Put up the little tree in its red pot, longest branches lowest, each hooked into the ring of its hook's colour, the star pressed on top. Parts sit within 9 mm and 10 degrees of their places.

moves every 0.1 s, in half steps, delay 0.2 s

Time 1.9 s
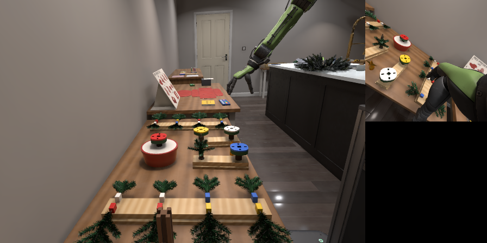C519 R573555514500600500400500507096t515488623i521606624m504606625r487607622e643450515

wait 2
Ri501500500r500489501
Ri502500500m501500500r500458494
Rm502500500r502436467
Rm502500500r503447447
Ri501500500r502475456
Rr501496477
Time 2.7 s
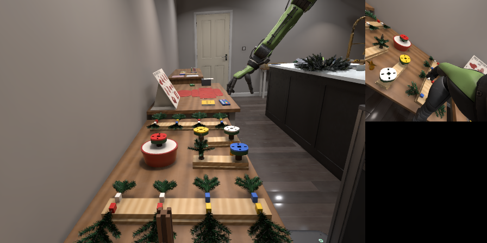C519 R573555514500600500400500507096t515488623i523605624m505606625r488565615e643450515

Rr500499493
Rt500501500i500499500m500499500r500500495
R502502511t500505501i500494501m500495500
R505504530503498500500i500494501
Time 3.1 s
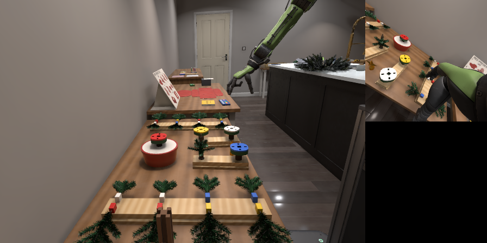C519 R573555514500600500400500507096t515488623i524605624m506606625r490540570e643450515

R511508552507498502500t500505501m500495500
R516510566510496502500t500505501i500498500m500499500
R523510581513496502500t500510502i500496501m500497501r500501498
R534508593513496502500t500501500i501500500m500498500r500500499
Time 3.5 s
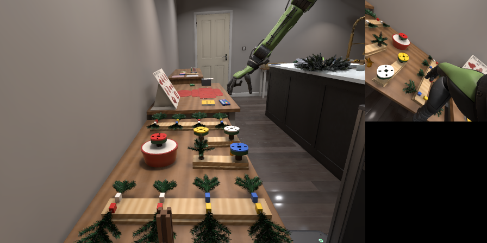C519 R574556520499600502400499506093t515493624i524599625m506601625r490540567e643450515

R542506599513496502500i500501500
R548504599515496502500r500500501
R553500597515496502500
R561496590515494502500t500499500
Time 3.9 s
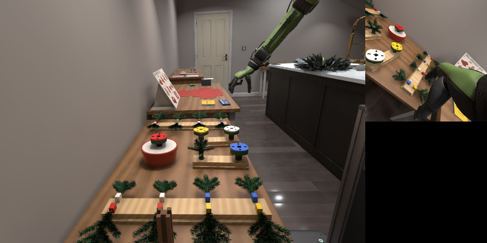C519 R581557539498599510400497503087t515497625i524598626m506599626r490540565e644453514

R566492584514494501500
R566490575514496501500
R560490562513498499500
R552490547510498499500
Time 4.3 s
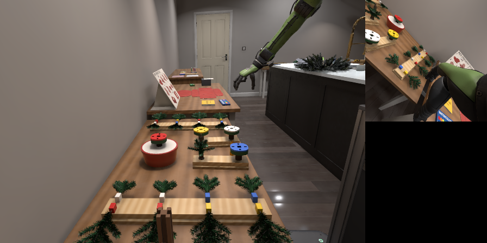C519 R593557559495598521400496498089t515495624i524599626m506599625r490540566e646457512

R534494529507498499500
R513496512
R503500503
R500500500
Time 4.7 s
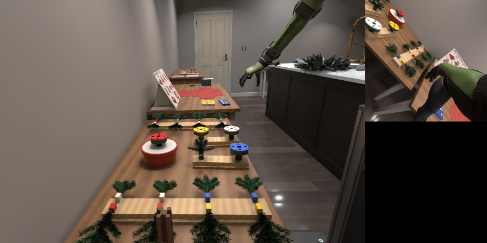C519 R604555569495596527400496496089t515495624i524599626m506599625r490540566e647459511

hold
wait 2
B500500504
B500500510
B500500518
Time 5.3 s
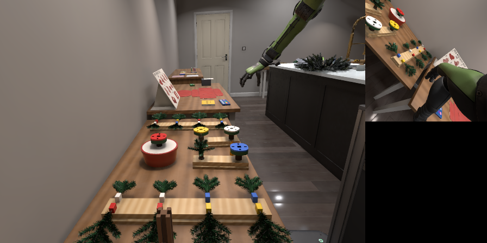C519 R604555570495596528400496496089t515495624i524599626m506599625r490540566e647459511

B500500525
R496498498 B500500531
B500500537
B500500544
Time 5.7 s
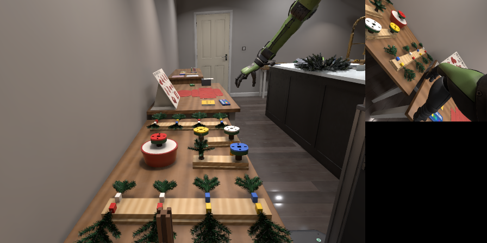C519 R595555568494596528401496490089t515495624i524599626m506599625r490540566e642459511

B500500550
R499500498 B500500555
B500500560
R499500498 B500500565
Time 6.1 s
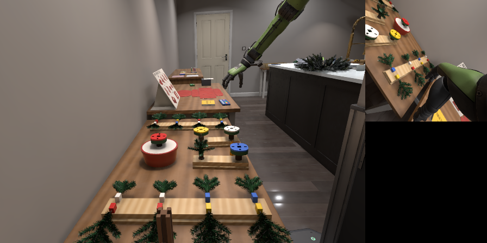C519 R571555561490596526403496477089t515495624i524599626m506599625r490540566e627459511

B500500570
B500500574
B500500577
R499500498 B500500580
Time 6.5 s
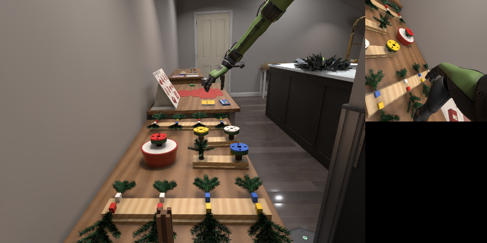C519 R540555544485596524409496459089t515495624i524599626m506599625r490540566e605459507

B500500583
B500500585
B500500586
B500500587
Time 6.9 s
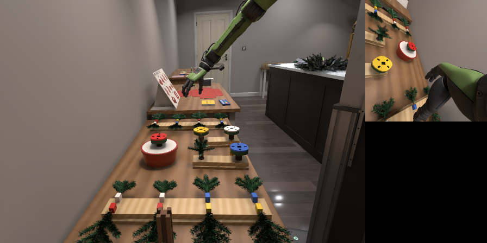C519 R506555517480596520421496439089t515495624i524599626m506599625r490540566e579459496

B500500588
B500500588
B500500588
B500500586
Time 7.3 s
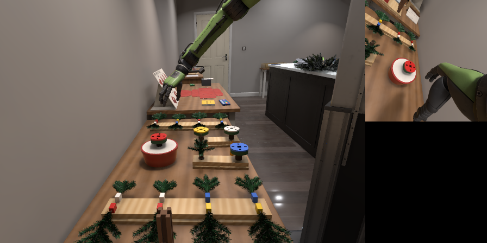C519 R479555480475596514439496421089t515495624i524599626m506599625r490540566e554459478

B500500585
B500500581
B500500579
B500500576
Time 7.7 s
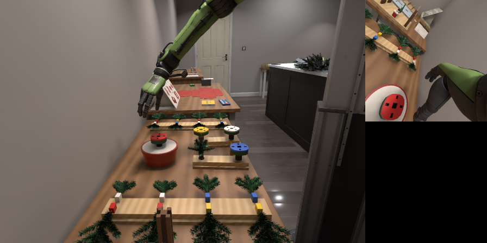C519 R462555438473596508461496408089t515495624i524599626m506599625r490540566e535459455

B500500571
B500500567
B500500562
B500500557
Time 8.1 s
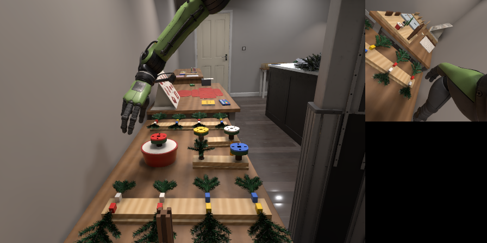C519 R456555399472596502482496402089t515495624i524599626m506599625r490540566e524459431

B500500551
R500498503 B500500546
B500500539
B500500533
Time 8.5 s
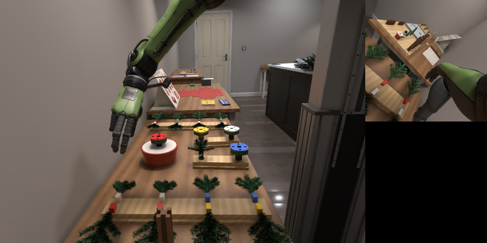C519 R457555370472596497498496400089t515495624i524599626m506599625r490540566e519459411

B500500526
B500500520
R500500503 B500500513
hold
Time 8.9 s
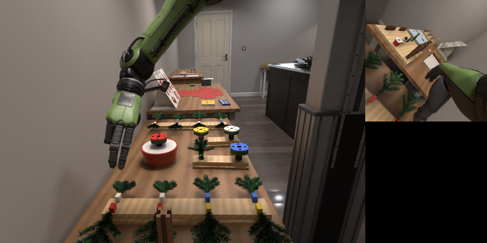C519 R459554353472596495507496400089t515495624i524599626m506599625r490540566e517459399

B495500501
B484500499
R500500503 B469500500
B456500500
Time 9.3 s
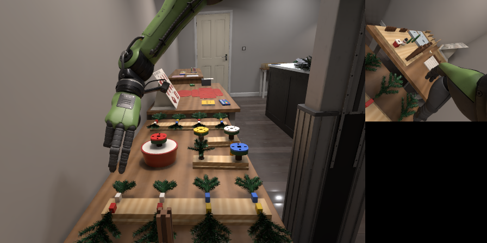C519 R460555351472596494509497400089t515495624i524599626m506599625r490540566e517459396

B446500500
B440500500
B436500500
B436500500
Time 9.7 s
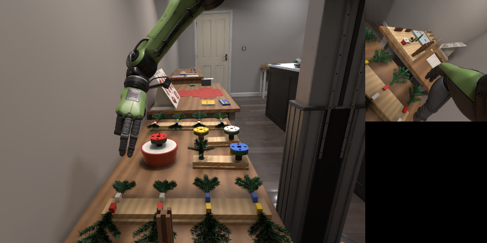C519 R460555371472596494509496400089t515495624i524599626m506599625r490540566e517459413

B439500501
B446500501
B455500500
B467500500
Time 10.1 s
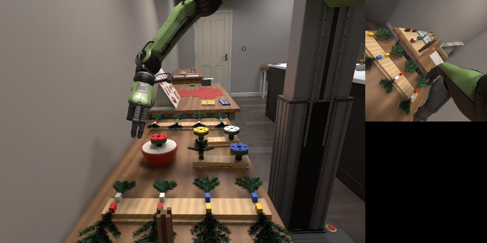C519 R461555397472596494509496400089t515495624i524599626m506599625r490540566e518459440

B481500500
B493500497
B500500484
B501500466
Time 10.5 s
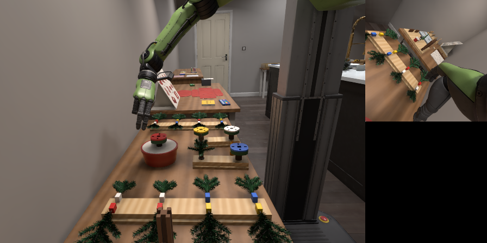C519 R461555410472596493509496400089t515495624i524599626m506599625r490540566e518459454

R500500506 B500500450
B500500446
B500500455
B500500473
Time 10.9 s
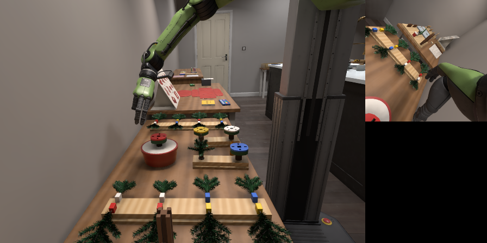C519 R458555428472596497498497400089t515495624i524599626m506599625r490540566e519459464

hold
R501500489
R500500494
hold
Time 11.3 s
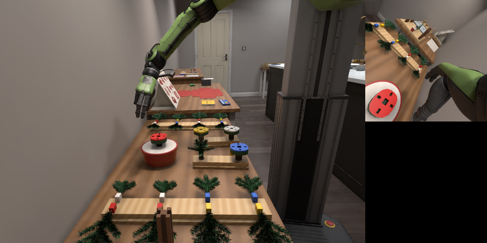C519 R457555441472596499491496400089t515495624i524599626m506599625r490540566e521459475

hold
hold
hold
hold
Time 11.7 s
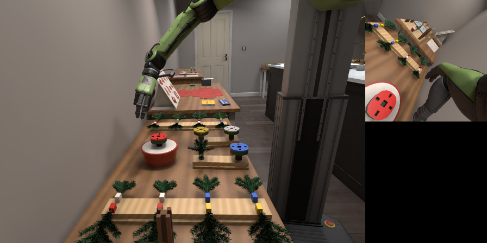C519 R457555440472596499492496400089t515495624i524599626m506599625r490540566e521459475

R500504500
R500516500e500516500
R500532500e500534500
R500548500e503546500
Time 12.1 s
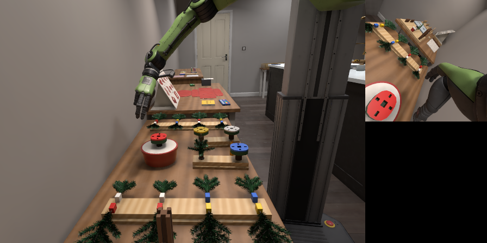C519 R457555440472596499492496400089t515495624i524599626m506599625r490540566e521460475

R500556500e504556502
R499556498e504554502
R497552500e503550500
R499546498e500546500
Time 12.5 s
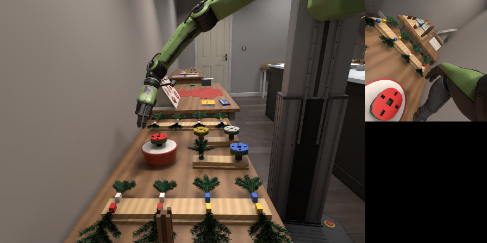C519 R457565440471596499491496400089t515495624i524599626m506599625r490540566e521468475

R499534498e496536498
R499516498
hold
hold
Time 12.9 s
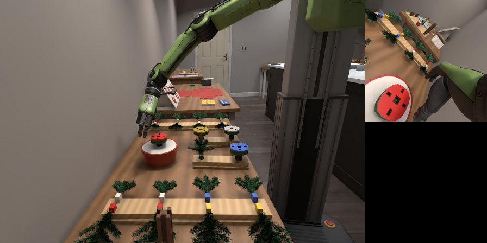C519 R457574440472596499492496400089t515495624i524599626m506599625r490540566e521478475

hold
hold
R508514515500498503500
R515526526501496504500
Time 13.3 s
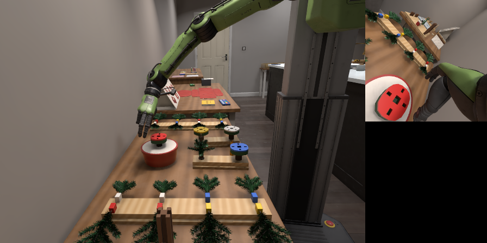C519 R457574440472596499492496400089t515495624i524599626m506599625r490540566e521478475

R525530523500496503500
R528524507501496502500
R520516498
hold
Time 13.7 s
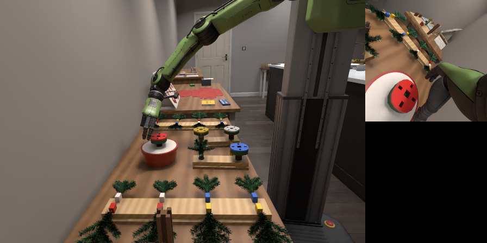C519 R461579444470595498494496400089t515495624i524599626m506599625r490540566e523481477

hold
hold
hold
hold
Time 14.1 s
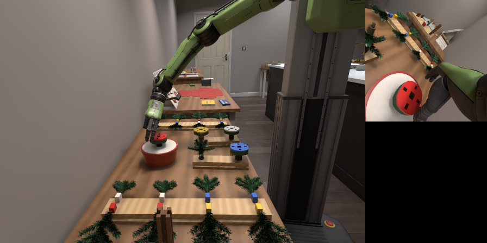C519 R462580443470595499495497400089t515495624i524599626m506599625r490540566e524482477

hold
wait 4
R490496506503500503500
R481494514504502507500
R472494519506502510500
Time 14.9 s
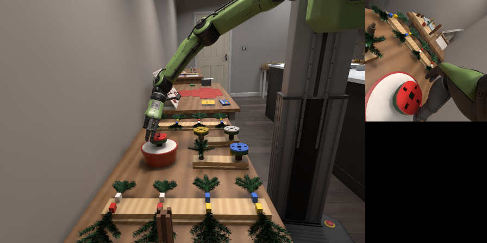C519 R462580444470595499495497400089t515495624i524599626m506599625r490540566e524482477

R472494519506504510500
R481496512504502507500
hold
hold
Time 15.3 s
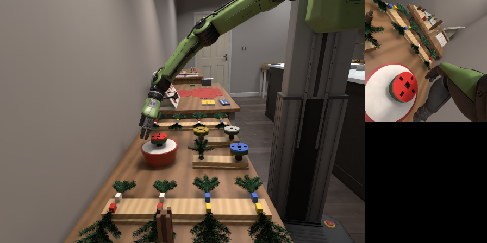C519 R456579448464593503493501400089t515495624i524599626m506599625r490540566e524482477

hold
R500496500
R500486500e498486501
R500478500e500478500
R503482500e500480500
hold
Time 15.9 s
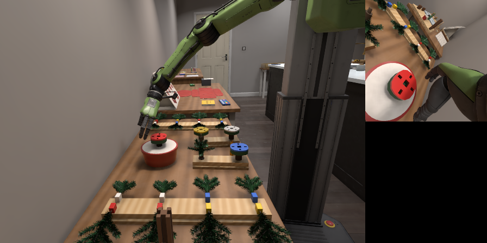C519 R456577448463593503493501400089t515495624i524599626m506599625r490540566e524481477

hold
hold
hold
R500498500
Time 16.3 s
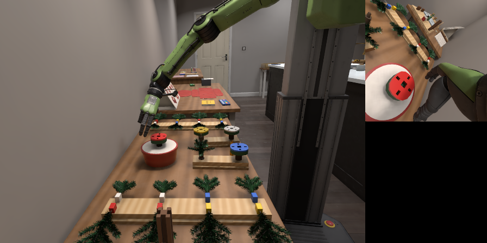C519 R456575448463593504493501400089t515495624i524599626m506599625r490540566e524479477

R507502502499500498500
R522510504495498494500
R535520506493496492500
R538522507495498491500
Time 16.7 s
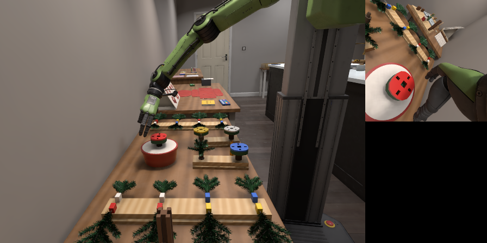C519 R456575448463593503493501400089t515495624i524599626m506599625r490540566e524479477

R530518503
R516508500
hold
hold
